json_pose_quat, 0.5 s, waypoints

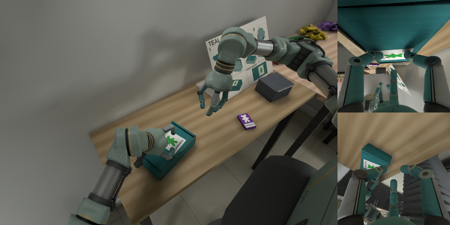R 451 -186 156, -2 34 -94, -100 -6 -1, 36, tips 0 -26 147, 22 13 146, -22 13 146. L 502 -13 80, 8 -64 -76, 87 42 -26, 53, tips 0 34 146, 29 -19 146, -31 -18 146. Base. Camera 200 252 675, 49 -46 -74, -71 -70 -4
{"right": {"position": [0.451, -0.186, 0.156], "rotation": [0.120, -0.717, 0.676, 0.124], "gripper": 0.036, "thumb": [0.000, -0.026, 0.147], "index": [0.022, 0.013, 0.146], "middle": [-0.022, 0.013, 0.146]}, "left": {"position": [0.502, -0.013, 0.080], "rotation": [0.209, 0.462, 0.816, -0.277], "gripper": 0.053, "thumb": [0.000, 0.034, 0.146], "index": [0.029, -0.019, 0.146], "middle": [-0.031, -0.018, 0.146]}, "base": [0.000, 0.000, 0.000]}

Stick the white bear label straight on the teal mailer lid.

{"right": {"position": [0.453, -0.186, 0.155], "thumb": [0.000, -0.025, 0.147]}, "left": {"position": [0.496, 0.022, 0.133], "rotation": [0.206, 0.461, 0.818, -0.277], "gripper": 0.055, "thumb": [0.000, 0.035, 0.147], "index": [0.031, -0.018, 0.146], "middle": [-0.030, -0.017, 0.146]}}
